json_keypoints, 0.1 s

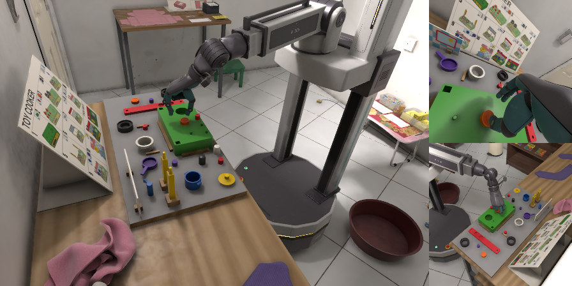R 659 -25 950, 0 0 -100, 75 -66 0, 39, tips 15 20 122, 23 74 123, 6 75 123, -8 29 72, -17 31 64. Base. Camera 1079 712 1473, -49 -62 -61, -81 59 4
{"arm": {"points": [659.0, -25.9, 1070.2, 636.7, -5.9, 950.3, 680.8, -45.0, 950.1], "thumb": [14.7, 20.4, 121.6], "index": [22.8, 73.9, 123.1], "middle": [6.1, 74.5, 122.9], "ring": [-8.2, 29.0, 72.0], "little": [-17.2, 31.1, 64.0]}, "base": [0.0, 0.0, 0.000]}

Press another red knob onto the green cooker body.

{"arm": {"points": [696.1, -64.5, 1076.4, 672.7, -53.5, 956.5, 718.9, -75.2, 956.4], "thumb": [15.5, 25.2, 121.6], "index": [23.8, 70.4, 123.1], "middle": [6.3, 72.1, 123.0], "ring": [-8.7, 31.3, 77.8], "little": [-18.1, 32.1, 70.6]}}
